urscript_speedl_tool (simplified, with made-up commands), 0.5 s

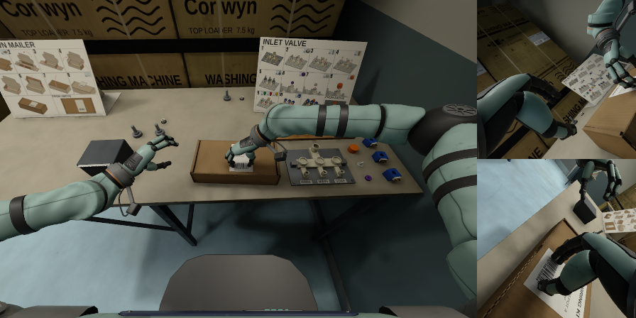R 8 459 325, 0 100 0, -100 0 3, 40, tips 13 13 105, 18 65 105, 4 65 105. L -191 383 306, 45 64 62, -38 77 -52, 49, tips 13 -8 104, 18 -70 105, 3 -70 105. Base. Head 0 49. Camera 1414, 0 80 60, 100 0 0

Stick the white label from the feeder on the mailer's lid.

right: speedl(in_tool([0.004, -0.047, -0.113, 0.00, 0.00, 0.00]), a=5)
right: rq_move(49)
right: set_thumb([-0.001, -0.022, 0.000])
right: set_index([0.000, 0.023, 0.000])
right: set_middle([-0.001, 0.021, -0.001])
left: speedl(in_tool([-0.001, -0.002, 0.001, 0.00, 0.00, 0.00]), a=5)
left: rq_move(100)
left: set_thumb([0.000, 0.000, 0.000])
left: set_index([0.000, 0.000, 0.000])
left: set_middle([0.000, 0.000, 0.000])
set_base([0.000, 0.000, 0.000])
set_head([0.00, 0.00])
